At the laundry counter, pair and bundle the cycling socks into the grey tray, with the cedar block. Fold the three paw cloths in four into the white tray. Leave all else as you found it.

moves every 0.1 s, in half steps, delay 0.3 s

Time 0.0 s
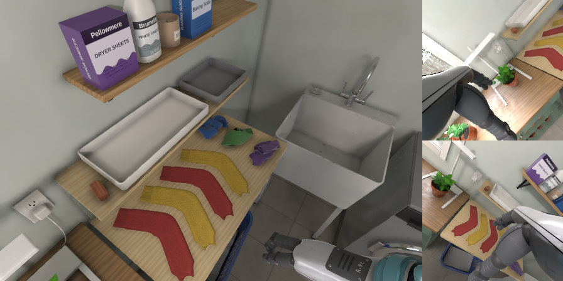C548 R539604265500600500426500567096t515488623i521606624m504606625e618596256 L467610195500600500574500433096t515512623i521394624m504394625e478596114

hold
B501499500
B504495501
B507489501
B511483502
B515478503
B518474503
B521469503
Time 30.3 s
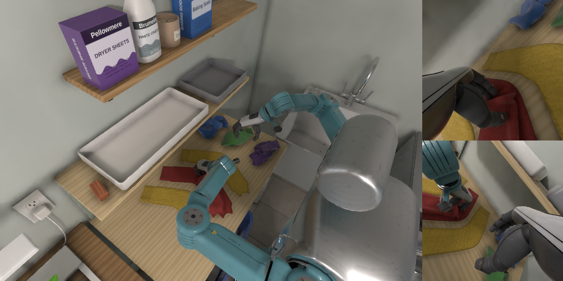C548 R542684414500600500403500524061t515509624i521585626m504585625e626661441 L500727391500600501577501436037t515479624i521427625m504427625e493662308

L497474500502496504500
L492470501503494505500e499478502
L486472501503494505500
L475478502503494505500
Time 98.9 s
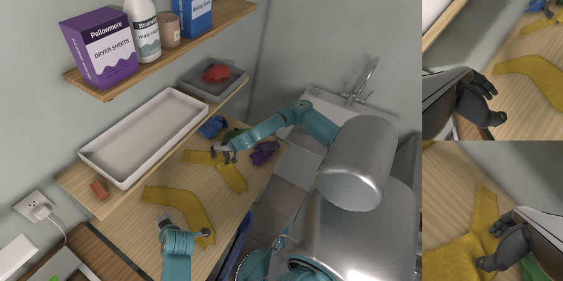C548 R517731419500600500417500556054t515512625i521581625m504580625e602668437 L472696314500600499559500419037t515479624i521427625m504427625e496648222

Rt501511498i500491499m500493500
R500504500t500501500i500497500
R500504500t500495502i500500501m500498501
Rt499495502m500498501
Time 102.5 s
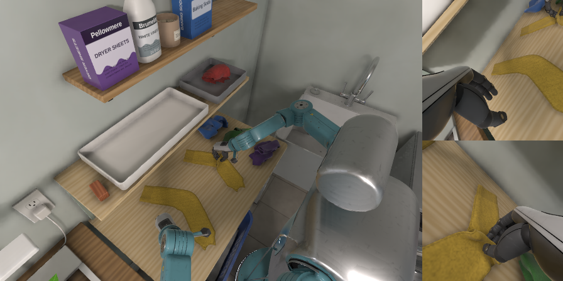C548 R517731419500600500417500556007t516539623i521559624m504562624e602668437 L472696314500600499559500419037t515479624i521427625m504427625e496648222

R500506500t502522490
Rt503520491i500486495
Rt502519492i500487495m500495499
Rt503522490i500484494m501494498
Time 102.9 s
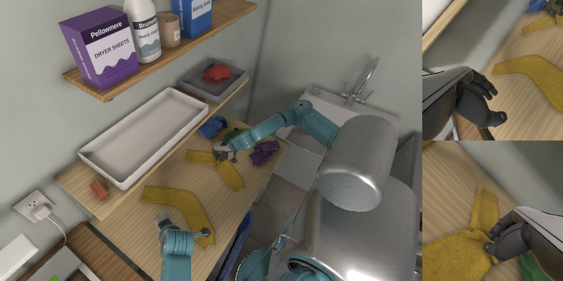C548 R517731419500600500417500556002t516541622i520558624m504559623e602668437 L472696314500600499559500419037t515479624i521427625m504427625e496648222

Rt503525488i500482493m501492498
Rt504527486i500481492m501492497
Rt503529485i498480491m500491496
Rm500491496
Rt502530484i493483492
Rt504530485i492486494m500490496
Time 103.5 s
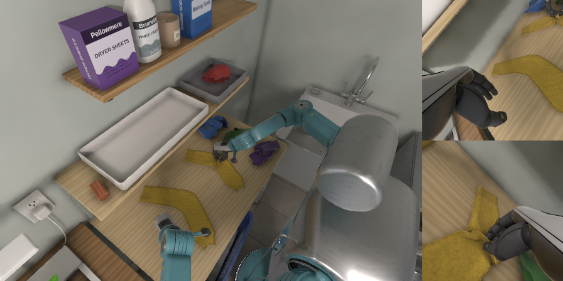C548 R517731419500600500417500556002t517540623i524556624m505558624e602668437 L472696314500600499559500419037t515479624i521427625m504427625e496648222

hold
Ri492487494
Rt506529485i493485493m501489496
Ri494483492
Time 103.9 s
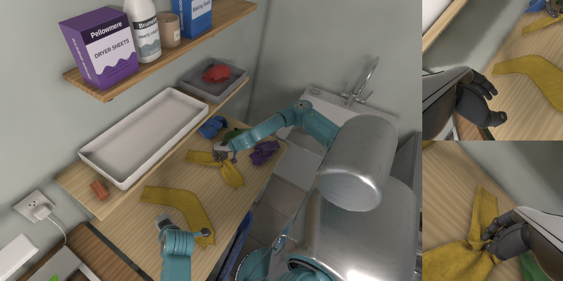C548 R517731419500600500417500556000t514543622i528551623m504558624e602668437 L472696314500600499559500419037t515479624i521427625m504427625e496648222

Ri497482491
R502506501t509530484i498481491m500488495
Rm500488495
R502504501
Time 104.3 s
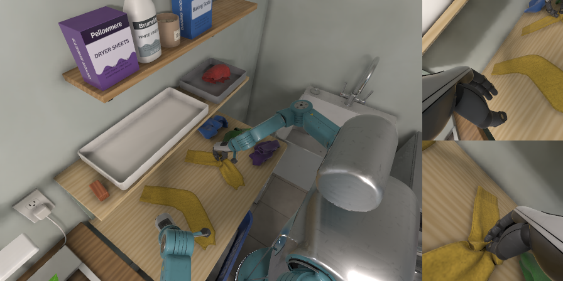C548 R517731419500600500417500556000t511543622i522553624m504558625e602668437 L472696314500600499559500419037t515479624i521427625m504427625e496648222

R503500500m501488495
R503494500
R503484497
R503472497
R504464495
R505458494
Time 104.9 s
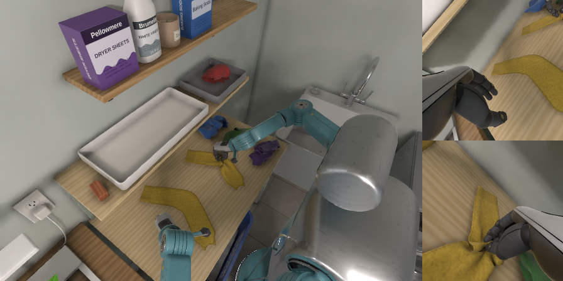C548 R517731419500600500417500556000t511543623i522552624m503558625e603668437 L472696314500600499559500419037t515479624i521427625m504427625e496648222

R505454494
R504450493 L498500499
R506450490
R508448488 L497500495500502500500
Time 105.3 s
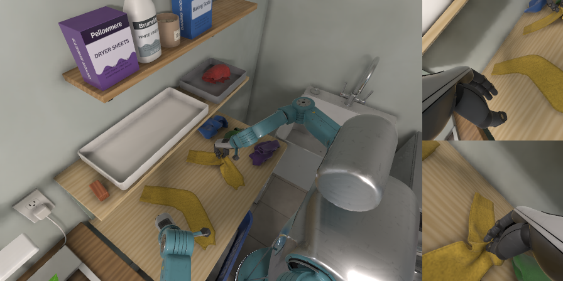C548 R518723418500600500417500556000t511543623i522552624m503558625e603664438 L472696314500600499559500419037t515479624i521427625m504427625e496648222

R510446488 L494500492
R513444482 L491500489501504498500
R512440479 L490502487
R515440476 L486502483500506500500
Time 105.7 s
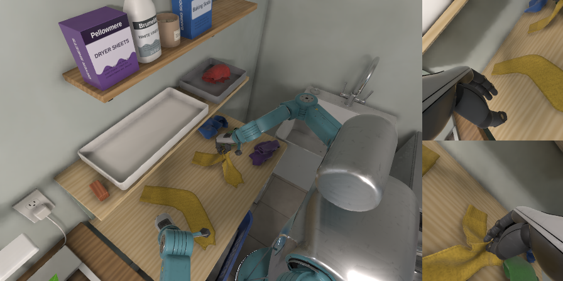C548 R519712416500600500417500556000t511543623i522552624m503558625e604659439 L472696314500600499558500419037t515479624i521427625m504427625e496648222

R516438475 L483500480500508500500
R518436473 L484500479500508500500
R516434472 L484500479500506500500
R517438470 L483500480500506500500
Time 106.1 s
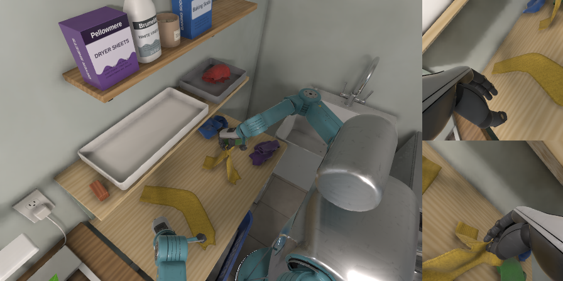C548 R522700412500600500417500556000t511543623i522552624m503558625e604653439 L469696311500600500556500417037t515479624i521427625m504427625e498649220

R515440470 L483502480500506500500
R510446467 L484502479500506500500
R504454459e479462488 L486500480500506500500
R498466453 L486500483500506500500
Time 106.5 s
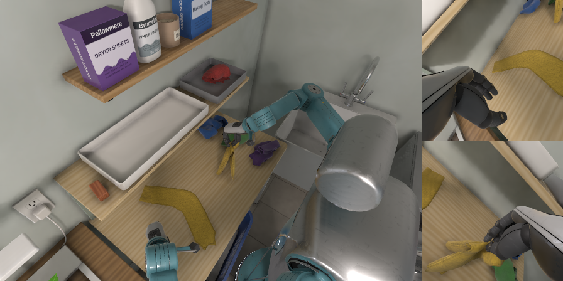C548 R526686406500600500417500556000t511543623i522552624m503558625e603646438 L466696307500600500551500414037t515479624i521427625m504427625e500651217

R492476448 L487502484500506500500
R487484441 L489502485
R481492436 L490500487500504500500
R478498434 L490500487500504500500
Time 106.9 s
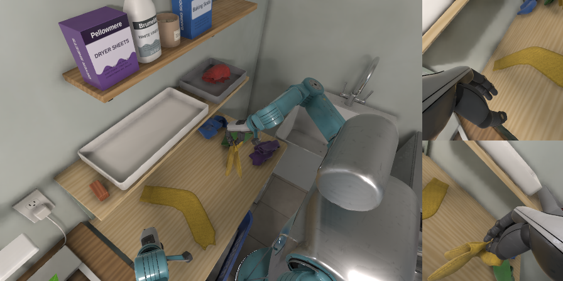C548 R528676397500600500417500556000t511543623i522552624m503558625e599639435 L462696302500600500547500412037t515479624i521427625m504427625e502651215

R476500432 L490500487500504500500
R477500431 L490500487500504500500
R477500431 L492500488
R477500431e456466447 L492500488500504500500
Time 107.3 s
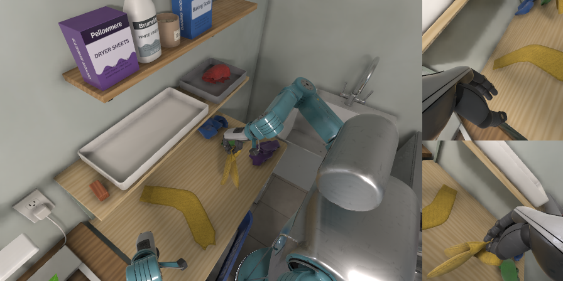C548 R524674384500600500417500556000t511543623i522552624m503558625e587635429 L460697299500600500544500410037t515479624i521427625m504427625e503652214

R476500432e460464445 L490500487
R476500432e459478444 L492500485500504500500
R477500431e465472442 L493500486500504500500
R477500431e469468437 L490500487500504500500
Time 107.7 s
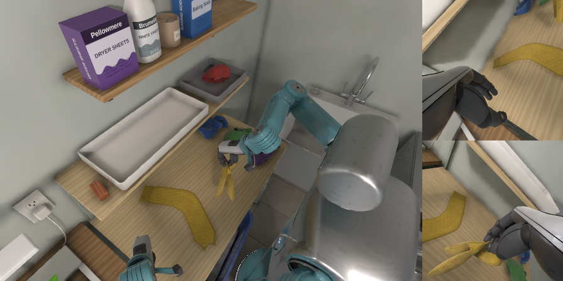C548 R519674369501600500417500556000t511543623i522552624m503558625e575631418 L458697297500600500542500409037t515479624i521427625m504427625e504652213

R476500432e468480436 L490498487
R478500434e472482437 L492500488500502500500
R481500439e481476439 L492502488500504500500
R483500449e486482449 L492500491
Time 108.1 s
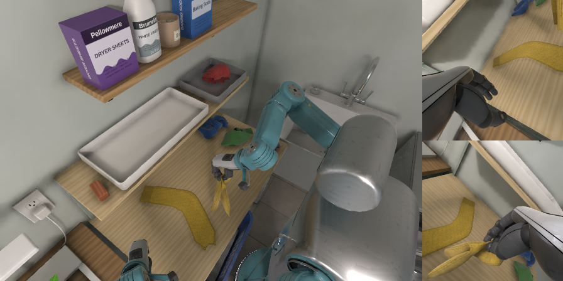C548 R514674354501600500417500556000t511543623i522552624m503558625e567625405 L456697294500600500539500408037t515479624i521427625m504427625e505653212

R485500459e487494460 L495500493500502500500
R489500470 L497500495
R493500481
R496500489 L500500497
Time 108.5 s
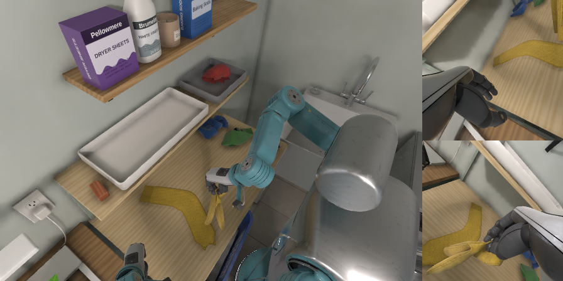C548 R509674341501600500417500556000t511543623i522552624m503558625e563620392 L455697291500600500537500407037t515479624i521427625m504427625e505653212

L498500499
hold
R500500500
hold
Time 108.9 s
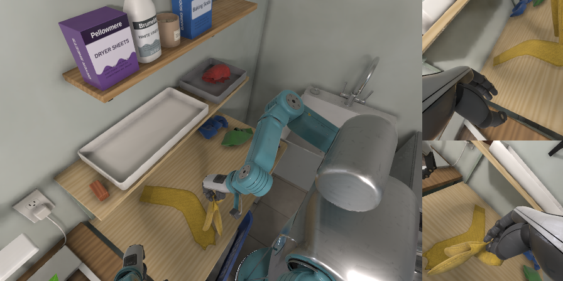C548 R507674336500600500417500556000t511543623i522552624m503558625e561621387 L454697290500600500536500407037t515479624i521427625m504427625e505653211

hold
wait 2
R501502496
R503508490500502500500
R506514481500506500500
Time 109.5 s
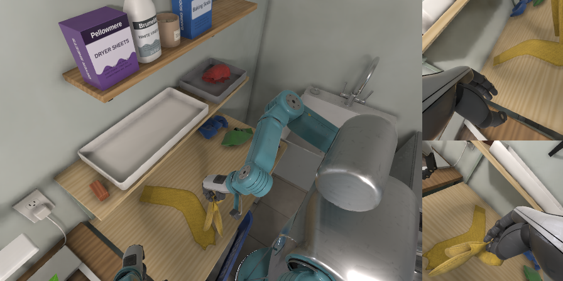C548 R507674336500600500417500556000t511543623i522552624m503558625e561621387 L454697290500600500536500407037t515479624i521427625m504427625e505653211

R506520474500508500500
R505526470500510500500
R503530471500510500500
R497530485500508500500
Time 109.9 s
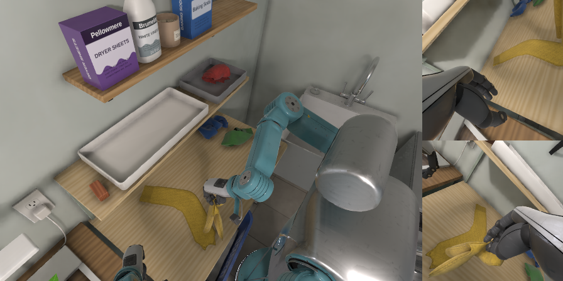C548 R508676333500600500419500558000t511543623i522552624m503558625e560621385 L454697290500600500536500407037t515479624i521427625m504427625e505653211

R490530499500508500500
R484532513500506500500
R479534524500504500500
R475534529e492530519
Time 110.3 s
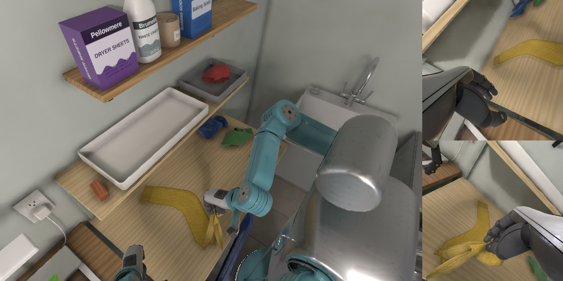C548 R508682328500600500423500564000t511543623i522552624m503558625e557624379 L454697290500600500536500407037t515479624i521427625m504427625e505653211

R476534532500502500500e488546524
R477534530e489550525 Le499500502
R477534530499502502500e491552523
R477534530e493550523
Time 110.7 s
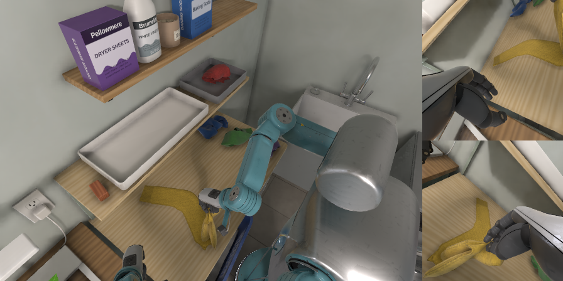C548 R503689333501600500425500566000t511543623i522552624m503558625e555628380 L454697290500600500536500407037t515479624i521427625m504427625e505653211

R477534530e494548519
R477536530e497548519
R477536530e499548517
R478536529e500538513
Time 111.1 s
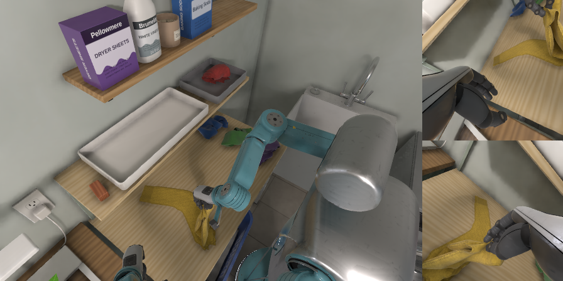C548 R498697340500600500425500567000t511543623i522552624m503558625e554639386 L454697290500600500536500407037t515479624i521427625m504427625e505653211

R478536529e503538515
R477534530e502542513
R478536529500498500500e504538514
R480538530e505536512
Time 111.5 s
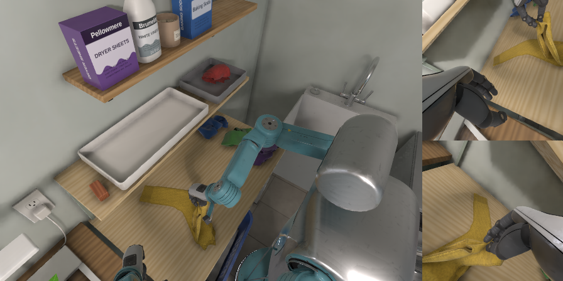C548 R493705346500600500425500567000t511543623i522552624m503558625e553649390 L454697290500600500536500407037t515479624i521427625m504427625e505653211

R481538528500498500500e507540511
R480536527500496500500e505534507
R480538527
R480540527500498503500
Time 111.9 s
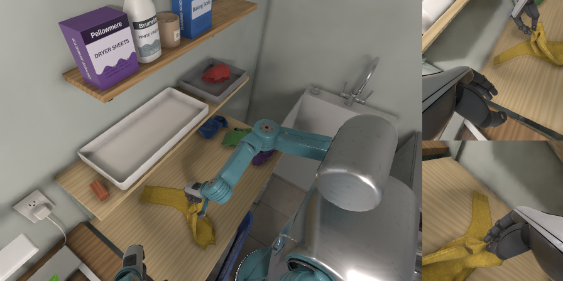C548 R489713353501600500425501566000t511543623i522552624m503558625e554657393 L454697290500600500536500407037t515479624i521427625m504427625e505653211

R480538527500496503500e506530508
R484534525e506534505
R485528521500498500500e506528502
R488520514
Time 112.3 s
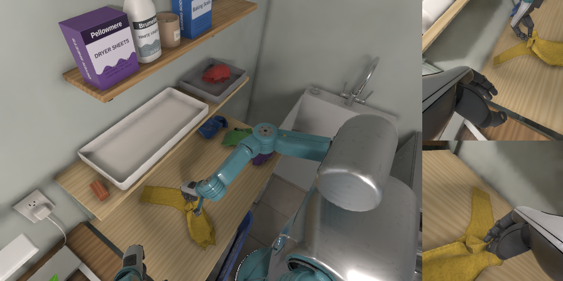C548 R484721358500600500423500564000t511543623i522552624m503558625e555663394 L454697290500600500536500407037t515479624i521427625m504427625e505653211

R494514508
hold
R500502503
hold
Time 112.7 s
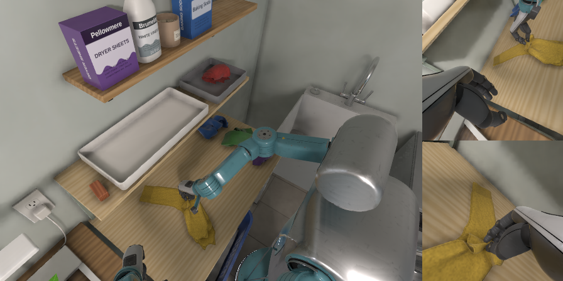C548 R481727363500600500422500563000t511543623i522552624m503558625e556669395 L454697290500600500536500407037t515479624i521427625m504427625e505653211

R500500500
hold
Rt507519491i498491495m501494497
Rt505496500i499508500m501506500
Rt504479502i499520501m501515500
Rt505476502i499521501m500516500
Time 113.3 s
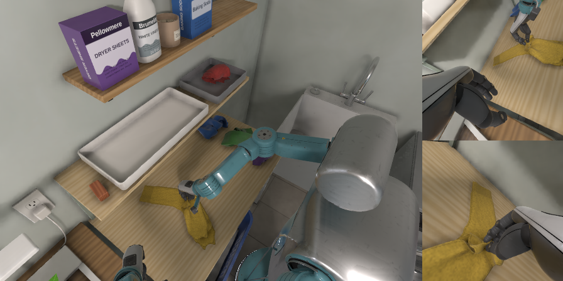C548 R481727363500600500422500563000t511543623i522552624m503558625e557670395 L454697290500600500536500407037t515479624i521427625m504427625e505653211

Rt502479501i500516501m500511500
Rt501492500i500505500m500504500
hold
Rt500501500m500499500
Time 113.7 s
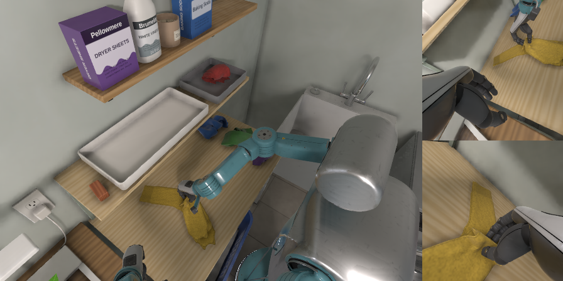C548 R481727363500600500422500563028t515527624i521569625m504571625e556670395 L454697290500600500536500407037t515479624i521427625m504427625e505653211

hold
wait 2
R500494500500498500500 L500502503t500495500i500504500m500505500
R500488500 L499504507502498501500
R503478500 L498508514502496501500t500495500i500504500m500505500
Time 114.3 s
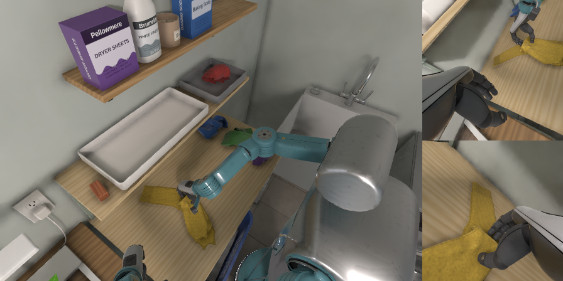C548 R481727363500600500422500563040t516519624i521574625m504574625e556670395 L454697290500600500536500407037t515479624i521427625m504427625e505653211

R506470500500498500500 L497512519504494501500t500496500i500504500m500504500
R506464500500496500500 L497518521504492501500t500501500i500499500m501500500
R506458500 L496520526503488503500t500493498i500504499m500502499
R510458503500496500500 L495520530503488503500t500499500i500502500m500502500
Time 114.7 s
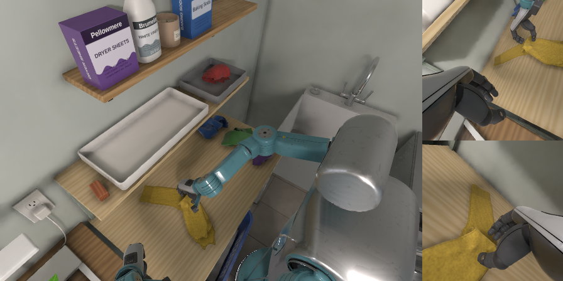C548 R482723363500600500422500562040t516520624i521574625m504574625e557668395 L454698292500600501538501408027t515474624i521432625m504432625e505653212

R519462508500494500500t500496500i500503500m500504500 L496518536505488504500t500496499m500502500
R531468519498490499500t500491500i500509500m500510500 L495520543505486504500t501489497i500506498m500504499
R540472527498488499500t500486500i500514500m500514500 L495520549505484504500t500501500i500501500m500500501
R545476533500488500500t500483500i500517500m500517500 L496522554505482504500t500499500i500502500m500501500
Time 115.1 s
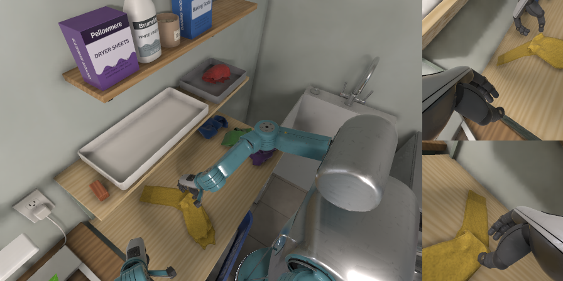C548 R484715363500600500420500560040t516519624i521574625m504574625e557663398 L453702298498600504546504411021t515471624i521435625m504435625e503653214

R550480537500486500500t500482500i500517500m500517500 L496522557505482504500t499506502i500497501m500498500e470490535
R554482538500486497500t500483499i500513500m500517500e547496559 L496522557505482504500m500499500e468490541
R554480538500486497500t500488499i500508500m500512500 L495520559506482505500e468494547
R553480537500486500500i500506499m500507500 L495522559505482504500
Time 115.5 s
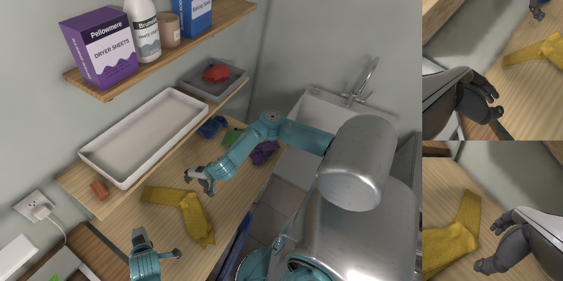C548 R493709369499600500415500552073t515503624i521591625m504591625e563660409 L452707309495600506556508418016t516468623i521437625m504436625e498653219

R551482538500486500500i500504499 L495520559505482504500
R551480538500486497500t500499500 L495520559505480504500
R553480537500486497500 L496522557505480504500
R550484534500486500500 L493520557505482504500t500501500
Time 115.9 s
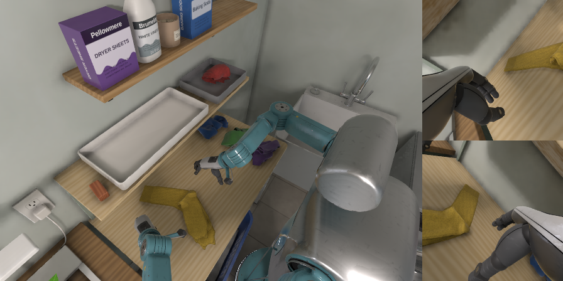C548 R504705377499600500410499543096t515488623i521604625m504606625e574659422 L450711322491599509566512426021t515471624i521435625m504435625e491651229

R544488535500486500500 L489520559503482503500
R539490531498486499500 L485518561502480501500
R534494528498488499500 L481516563502480501500
R530496526500488500500 L480514564502480501500
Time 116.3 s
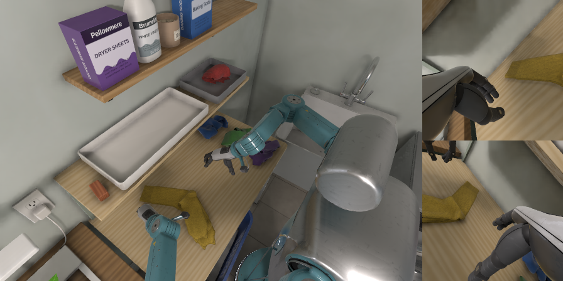C548 R515701385499600500405499533096t515488623i521606624m504606625e586657431 L449716335487599510575516436021t515471624i521435625m504435625e485653242

R527498523501486498500 L481516563500480500500e491508582
R527498523501486498500 L480516564500482500500e496506585
R528498526500488500500 L478514563500482500500
R527498523500488500500 L479514558498482499500
